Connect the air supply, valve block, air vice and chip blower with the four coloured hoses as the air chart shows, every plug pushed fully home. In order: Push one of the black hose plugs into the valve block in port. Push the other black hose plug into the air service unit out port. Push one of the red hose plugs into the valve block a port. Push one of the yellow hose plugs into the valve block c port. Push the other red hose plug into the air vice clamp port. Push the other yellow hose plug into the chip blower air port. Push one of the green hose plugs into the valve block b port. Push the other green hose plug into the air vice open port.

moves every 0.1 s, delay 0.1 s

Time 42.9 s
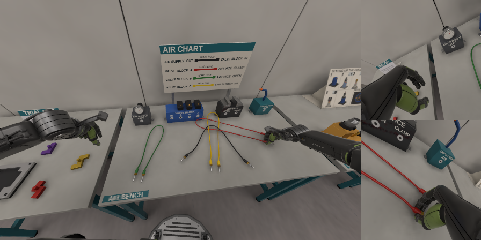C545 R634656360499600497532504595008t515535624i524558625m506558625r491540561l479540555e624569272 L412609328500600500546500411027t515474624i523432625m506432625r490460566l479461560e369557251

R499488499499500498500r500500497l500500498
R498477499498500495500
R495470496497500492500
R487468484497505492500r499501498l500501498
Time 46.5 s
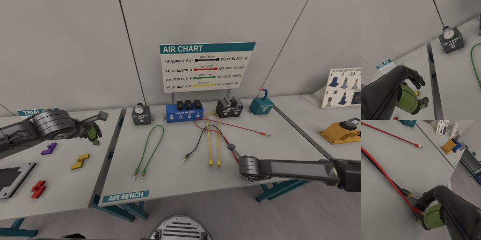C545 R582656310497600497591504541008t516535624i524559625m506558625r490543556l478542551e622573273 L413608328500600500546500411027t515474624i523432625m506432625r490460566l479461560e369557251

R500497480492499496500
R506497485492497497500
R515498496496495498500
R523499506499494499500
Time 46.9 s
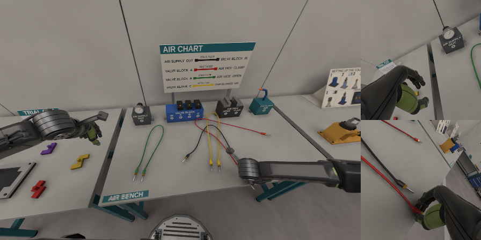C545 R584655302502599486590504544008t516535624i524559625m506558625r490543556l478542551e624572272 L413609328500600500546500411027t515474624i523432625m506432625r490460566l479461560e369557251

R526500511500494500500
R526500512500494500500
R526499513500494500500
R526499514500494500500e507490488
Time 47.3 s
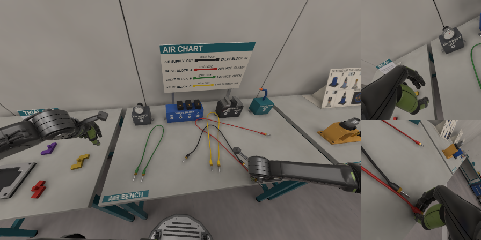C545 R595656308504599486585504552008t516535624i524558625m506558625r490543556l478542551e628568265 L412608328500600500546500411027t515474624i523432625m506432625r490460566l479461560e369557251

R525499513500494500500
R524499512501494500500t501526489m500486493
R515499507503496501500
R505499500504498503500
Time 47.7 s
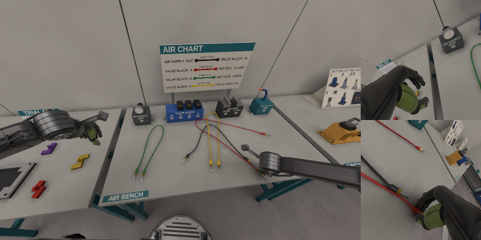C545 R605656313505599487580504559008t516535624i524558625m507558625r490543556l478542551e630566259 L413609328500600500546500411027t515474624i523432625m506432625r490460566l479461560e369557251

R492500493505499504500
R483500489506500503500
R479500487505501503500
R481500487504501504500
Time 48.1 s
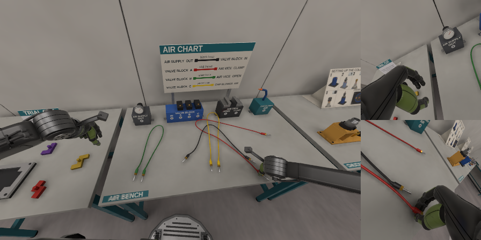C545 R601656311500600495580503560008t516535624i524558625m508558625r490543556l478542551e631567257 L412609328500600500546500411027t515474624i523432625m506432625r490460566l479461560e369557252

R488500492503500503500
R496500497
hold
hold
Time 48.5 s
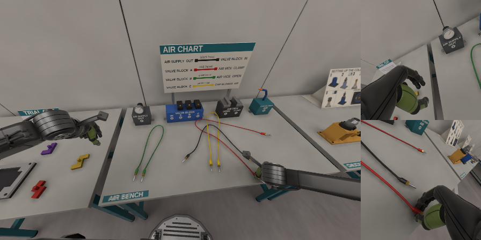C545 R597656309497600498580504560008t516535624i524558625m508558625r490543556l478542551e631567256 L413609328500600500546500411027t515474624i523432625m506432625r490460566l479461560e369557252

hold
hold
hold
hold
hold
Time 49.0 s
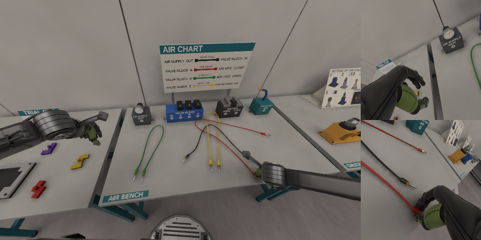C545 R597656309497600498580504560008t516535624i524558625m508558625r490543556l478542551e631567256 L413609328500600500546500411027t515474624i523432625m506432625r490460566l479461560e369557252

Rt501520493i498490497m498489495
Rt500507498i499497499m499496498
Rt500499500i500501500m500501500
Rt500497500i500503500m501503500
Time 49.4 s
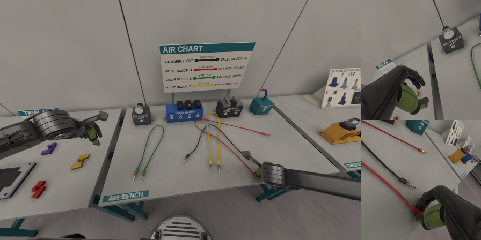C545 R597656309497600498580504560010t516534625i524559625m507559625r490543556l478542551e631567256 L413609328500600500546500411027t515474624i523432625m506432625r490460566l479461560e369557252

Rt500496500i500505500m501505500
R500499499t500491500i500510500m500510500r500498504l500498504
Rt499493499i500511500m499508500r500499503l500499503
Rt499496500i500510500m499504500r500498507l501498506
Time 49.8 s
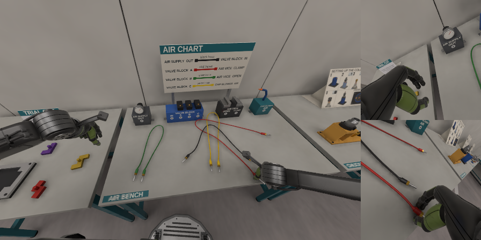C545 R596656308497600498580504560027t516526624i524568625m508568625r490542559l478540553e631567256 L413609328500600500546500411027t515474624i523432625m506432625r490460566l479461560e369557252

Ri500507500r500500504l500499503
Rr500500504
Ri500502501r500500502l500500502
Ri500500501r500500502
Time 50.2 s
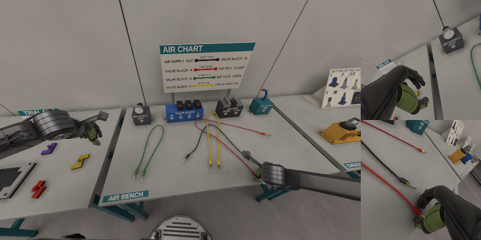C545 R596656309497600498580504560031t515525625i524574625m507568625r490541563l478539557e631567256 L413609328500600500546500411027t515474624i523432625m506432625r490460566l479461560e369557252

Ri500499501
R500499499i500498501r500500502l500500502
R500498499i500498500r500499501
R500494499i500497500
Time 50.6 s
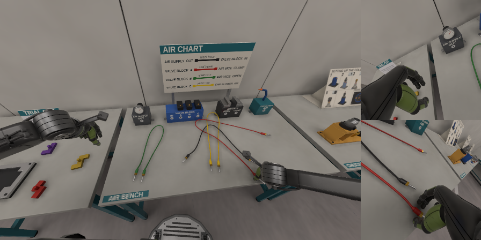C545 R596656308497600498580504560030t515525625i524572626m507568625r490541566l478539559e631567256 L413609328500600500546500411027t515474624i523432625m506432625r490460566l479461560e369557252

R500488499i500496500r500499501l501500501
R498477500500501500500i500496500
R493469501500503500500
R482473504500509500500
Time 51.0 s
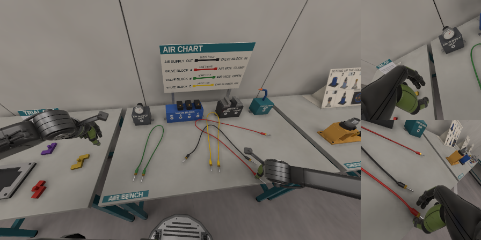C545 R595647309496600498581504559028t515525625i524568626m507568625r490540566l479539560e632564254 L412609328500600500546500411027t515474624i523432625m506432625r490460566l479461560e369557252

R471481507500516500500e485502540
R465486510500519499500e478502552
R464489511499519499500e474506550
R463491511499519500500e470507547
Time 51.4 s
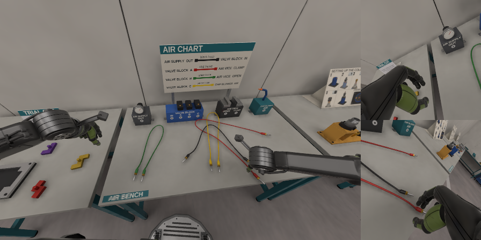C545 R581640313496600499593504535028t515525625i524568626m507568625r490540566l479539560e624566273 L413609328500600500546500411027t515474624i523432625m506432625r490460566l479461560e369557251

R463493509500519500500e467504544
R463493509500519500500e463497543
R463495509500519500500e461492540
R463498510500519500500e459491536
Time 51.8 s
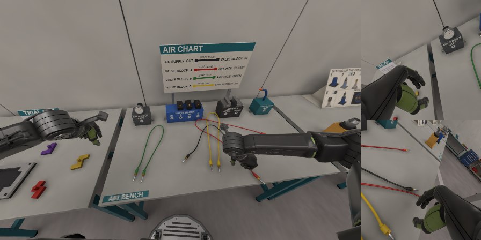C545 R564638317496600500600504507028t515525625i524568626m507568625r490540566l479539560e608565292 L413609328500600500546500411027t515474624i523432625m506432625r490460566l479461560e369557251

R466499509500517500500e460490530
R479499505500510500500e475494517
hold
R501500498500501501500
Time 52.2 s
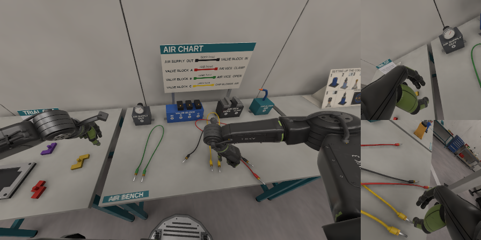C545 R555638320497600501600503490028t515525625i524568626m507568625r490540566l479539560e597563300 L413609328500600500546500411027t515474624i523432625m506432625r490460566l479461560e369557251

R502499498
hold
hold
hold
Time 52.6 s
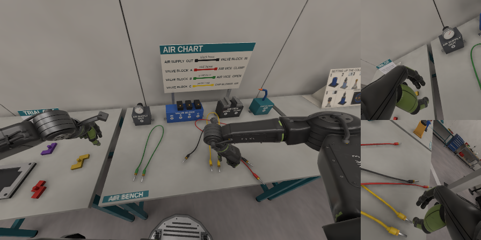C545 R555638320496600501599504490028t515525625i524568626m507568625r490540566l479539560e597563300 L413609328500600500546500411027t515474624i523432625m506432625r490460566l479461560e369557251

hold
hold
hold
R490512504500498500500e485497509
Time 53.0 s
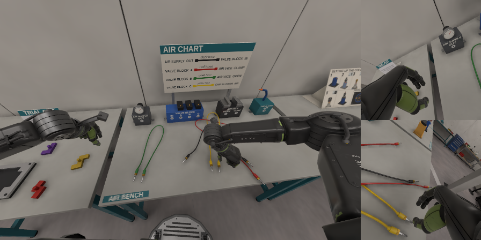C545 R555638320496600501599504490028t515525625i524568626m507568625r490540566l479539560e597563300 L413609328500600500546500411027t515474624i523432625m506432625r490460566l479461560e369557251

R479524508500496500500e472502515
R475527510500496500500
R476527509500497500500
R482524505500498500500
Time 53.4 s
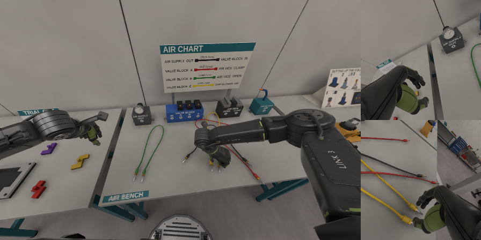C545 R545649324497600500600503495028t515525625i524568626m507568625r490540566l479539560e585567305 L413609328500600500546500411027t515474624i523432625m506432625r490460566l479461560e369557251

R489521501
R495515499
R498510499
hold
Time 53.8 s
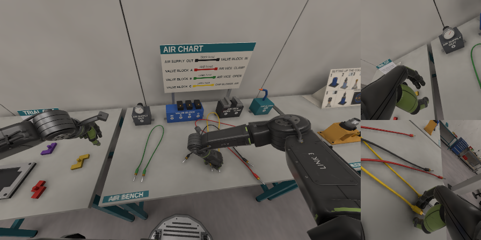C545 R541656324497600500600503496027t515525625i523567626m507568625r490540566l479539560e580572306 L413609328500600500546500411027t515474624i523432625m506432625r490460566l479461560e369557251

R499502499500499501500m499500501
hold
hold
hold
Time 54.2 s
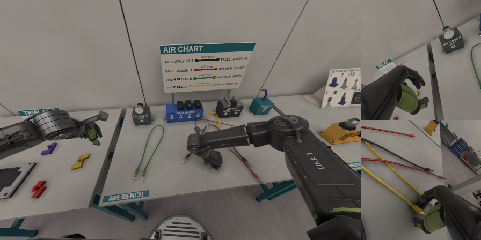C545 R541656325497600500600503496028t515525625i523568626m506568626r490540566l479539560e580572307 L413609328500600500546500411027t515474624i523432625m506432625r490460566l479461560e369557252

Ri500500499
hold
Rt500503500i500497500m500497500
R501501500t500506500m500495500
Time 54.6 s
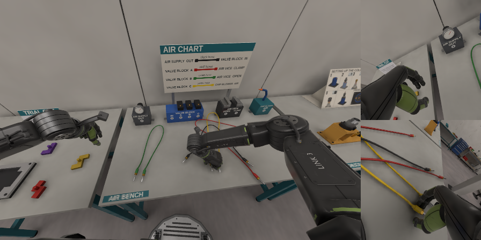C545 R541656325497600500600503497027t515526625i523568625m506567625r490540566l479539560e579572306 L413609328500600500546500411027t515474624i523432625m506432625r490460566l479461560e369557251

R501500501i500497500
Rt500505500i500495500m500494500
Rt500505500i500495500m500495500
Rt500505500m500495500
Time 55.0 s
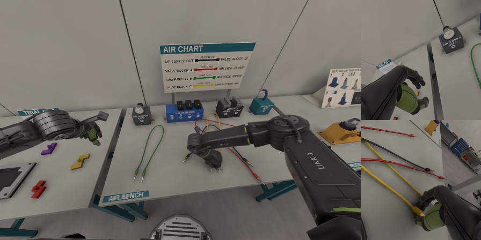C545 R541656325497600500600503497015t515532625i523564625m506560626r490540566l479539560e580572306 L413609328500600500546500411027t515474624i523432625m506432625r490460566l479461560e369557251

Rt500505500i500495500m500494500
Rt500500499i500494500m500499500
hold
Rt500505499i500499500m500497499
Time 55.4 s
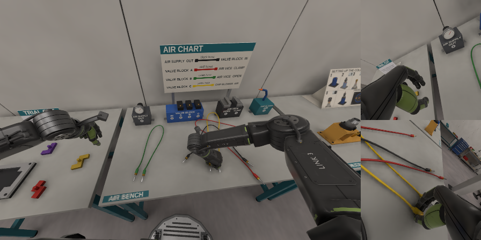C545 R541656325497600500600503497012t515532625i524559626m506559626r490540566l479539560e580572306 L413609328500600500546500411027t515474624i523432625m506432625r490460566l479461560e369557251

Rt501517496i499495498m500492497r500500498l500500498
R500500499t503527491i498490496m500487494r500500497
Rt504531486i498486494m499485492l500500497
Rt503530487r500500497l501500497
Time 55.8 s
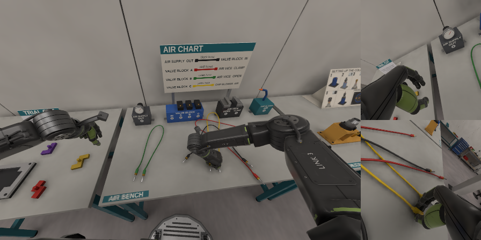C545 R541656325497600500600503497009t515535625i523559625m507558626r490540564l479539558e580572306 L413609328500600500546500411027t515474624i523432625m506432625r490460566l479461560e369557251

Rm498484492r500500497
Rr500500497l501501498
Rr500500497l500500498
hold
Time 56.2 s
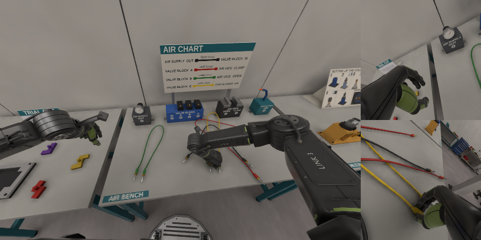C545 R541656325496600500600504497008t515535625i524559625m505558626r491540561l479540555e580572306 L413609328500600500546500411027t515474624i523432625m506432625r490460566l479461560e369557251

R501497499r500500497l500500498
R501492499
R502484500497500500500
R503475500493500501500m501485493r499501499l500501498
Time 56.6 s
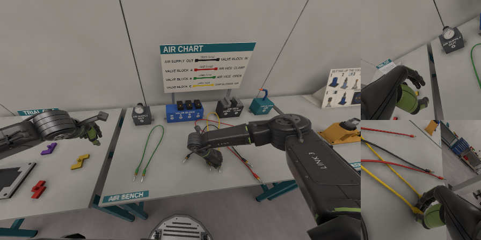C545 R541653325496600498600504497008t515535625i524559625m505558626r491540558l479540553e581570306 L413609328500600500546500411027t515474624i523432625m506432625r490460566l479461560e369557251

R509468502491497500500
R521464503491491500500
R533466504492488500500r500501499l500501499e523464494
R540473505494488500500e526464489
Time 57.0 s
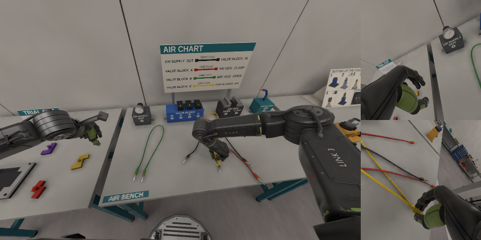C545 R550639326497599484600504507008t515535625i524558625m508558626r490541557l478541551e588558304 L413609328500600500546500411027t515474624i523432625m506432625r490460566l479461560e369557251

R545481505496486499500
R548489504498484499500m497484492r500502499
R549494505499484500500e538495475
R550497506500484500500
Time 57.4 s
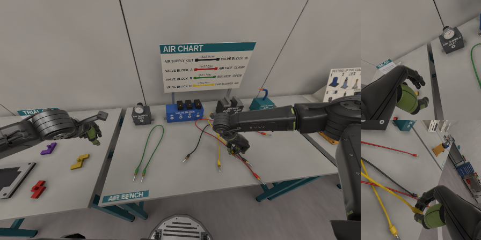C545 R570633329502598480595504530008t515535625i524558625m507558626r490543556l478542551e604551295 L413609328500600500546500411027t515474624i523432625m506432625r490460566l479461560e369557251

R550499507501484500500
R550500510501484500500
R547499514500485500500
R546499519500485500500
